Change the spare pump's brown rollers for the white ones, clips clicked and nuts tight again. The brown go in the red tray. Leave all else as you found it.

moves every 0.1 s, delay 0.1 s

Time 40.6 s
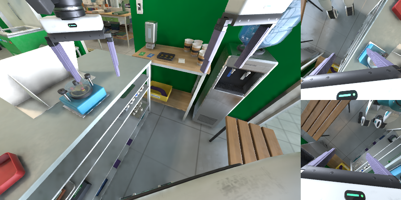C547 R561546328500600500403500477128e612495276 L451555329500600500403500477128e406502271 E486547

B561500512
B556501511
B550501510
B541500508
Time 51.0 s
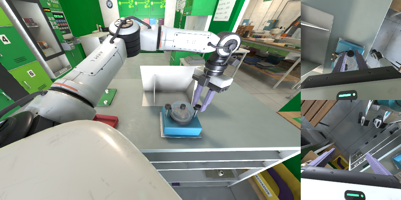C539 R615549220500600500434500575128e593498150 L556583337500600501525501403037e481513338 E548539

L500501500500554500500
L500500500500554500500
L500500500500554500500
L500500500500554500500
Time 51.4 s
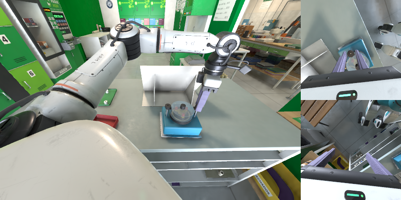C539 R615549220500600500434500575128e593498150 L556583337500600500445500416037e481516339 E548539

L500500500500554500500e501503501
L500500500500553501500
L500500500500553501500
L500500500500554500500
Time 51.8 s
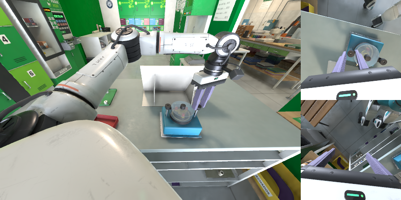C539 R615549220500600500434500575128e593498150 L556582337500600500401500483037e482518339 E548539

L500500500500554500500
L500500500500554500500
L500500500500554500500e500503501
L500501501500554500500
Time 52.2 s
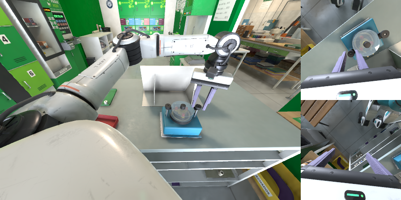C539 R615549220500600500434500575128e593498150 L556582337500600500421500561037e481521340 E548539

L500500500500554500500
L500500500500550500500
L500500500501531500500
L500501500501511500500
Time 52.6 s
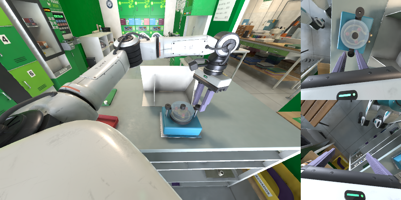C539 R615549220500600500434500575128e593498150 L556583337500600500484500599037e481523341 E548539

hold
hold
L500500500500497500481
L500499500500491500500
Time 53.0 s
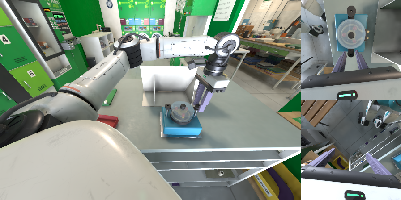C539 R615549220500600500434500575128e593498150 L556583337500600500488500599037e481523341 E548539

L500499500500473500500e501493498
L500500500500455500500
L500500500500447500500
L500500500499446500500
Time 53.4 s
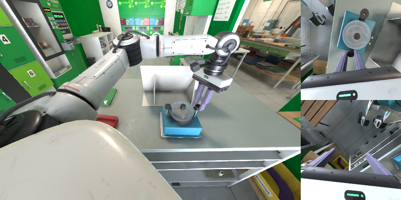C539 R615549220500600500434500575128e593498150 L556582337500600501442500582027e482520340 E548539

L500500500499446500500
L500500500500446500500
L500500500500446500500e500492498
L500500500500446500500
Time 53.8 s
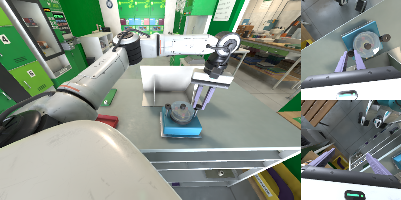C539 R615549220500600500434500575128e593498150 L556582337500600500401500513027e481518339 E548539

L500500500500446500500
L500500500500446500500
L500500500500446500500
L500500500500446500500e499491497
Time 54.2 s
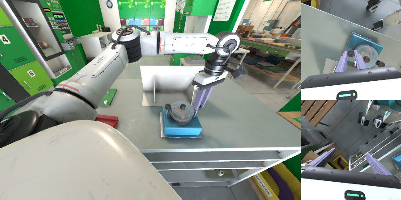C539 R615549220500600500434500575128e593498150 L556583337500600500423500436027e481517339 E548539

L500500500500446500500
L500500500500446500500
L500500500500446500500
L500500500500446500500
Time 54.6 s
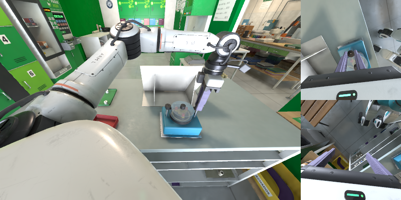C539 R615549220500600500434500575128e593498150 L556582337500600500495500400027e481513338 E548539

L500500500500446500500
L500500499500446500500
L500500499500446500500e500490496
L500500499500446500500
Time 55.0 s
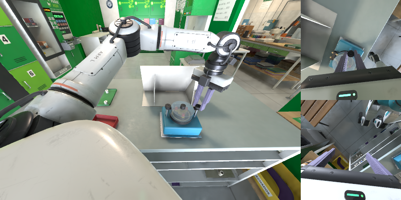C539 R615549220500600500434500575128e593498150 L556582337500600500570500429027e481510336 E548539

L500500499500446500500
L500500499500446500500
L500500499500446500500
L500500499500446500500e501490494
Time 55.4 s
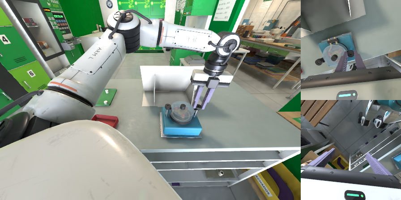C539 R615549220500600500434500575128e594498150 L556583337500600500600500503027e482507335 E548539

L500500499500446500500
L500500499500446500500
L500500499500446500500
L500500499500450500510
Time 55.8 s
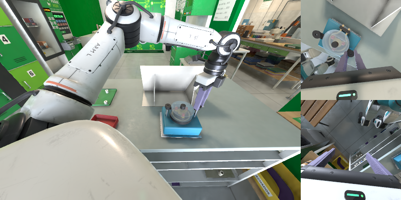C539 R615549220500600500434500575128e593498150 L556582337500600500566500576027e482503332 E548539

L500500499500472500509
L500500499500498500500
L500500499500525500500
L500500501500545500500
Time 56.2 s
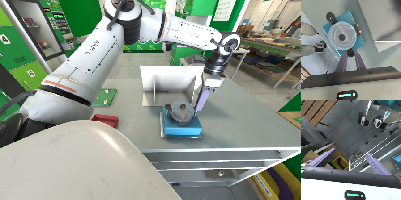C539 R615549220500600500434500575128e593498150 L556582336500600500543500590036e482503332 E548539

L500500501500553500500e499507505
L500500501500554500500
L500500500500554500500
L500501500500554500500
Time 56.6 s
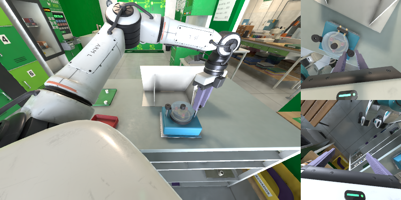C539 R615549220500600500434500575128e593498150 L556583337500600500595500532036e482507335 E548539

L500500500500554500500
L500500500500554500500
L500500500500554500500e498506503
L500500500500554500500
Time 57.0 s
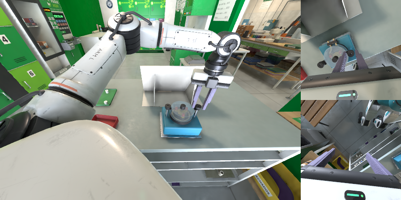C539 R615549220500600500434500575128e594498150 L556583337500600500588500452036e482510336 E548539

L500500500500554500500
L500500500500554500500
L500500501500554500500
L500500500500554500500e499504502
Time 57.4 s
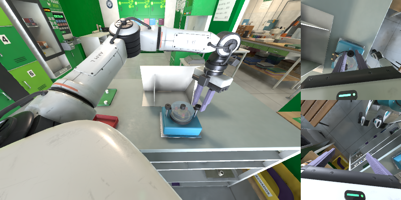C539 R615549220500600500434500575128e593498150 L556582337500600500524500403036e481514338 E548539

L500500500500554500500
L500500499500554500500
L500501500500554500500
L500500500500554500500
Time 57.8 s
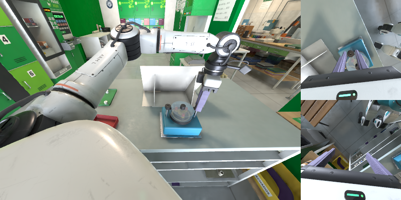C539 R615550220500600500434500575128e593498150 L556583337500600501445501416036e481516339 E548539

L500500500500554500500e501504501
L500500500500554500500
L500500500500553501500
L500500500500553501500
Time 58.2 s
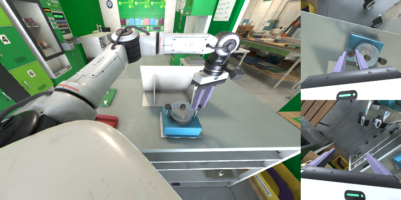C539 R615549220500600500434500575128e593498150 L556582337500600500401500483036e481519340 E548539

L500500500500554500500
L500500500500554500500e499503501
L500501500500554500500
L501500500500554500500
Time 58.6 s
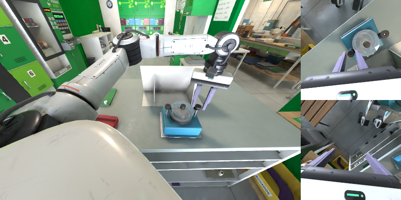C539 R615549220500600500434500575128e594498150 L556583337500600500421500561036e481521340 E548539

L500500500500554500500
L500500500500550500500
L500500500501531500500e501500500
L500500500501511500500
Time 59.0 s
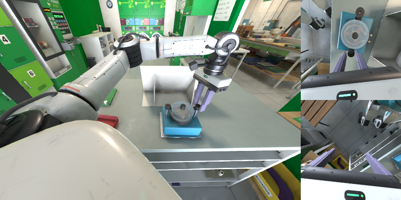C539 R615549220500600500434500575128e593498150 L556583337500600500484500599036e482523341 E548539

hold
hold
L500500500500497500482
L500500500500491500500
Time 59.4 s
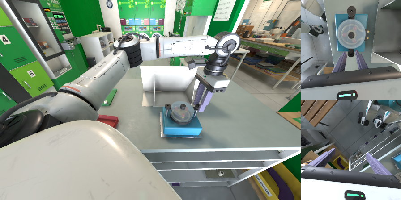C539 R615550220500600500434500575128e593498150 L556583337500600500488500599036e481522341 E548539

L500500500500473500500
L500500500500455500500
L500500500499447500500e501493498
L500500500499446500500
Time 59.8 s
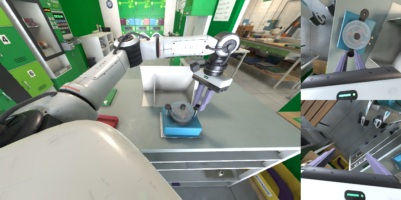C539 R615550220500600500434500575128e594499150 L556583337500600501442500582026e482521340 E548539

L500500500500446500500
L500500500500446500500
L500500500500446500500
L500500500500446500500
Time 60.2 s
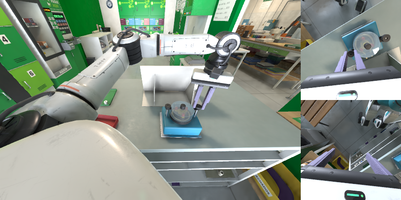C539 R615549220500600500434500575128e593498150 L556582337500600500401500513026e482519340 E548539

L500500500500446500500e499493498
L500500500500446500500
L500500500500446500500
L500500500500446500500
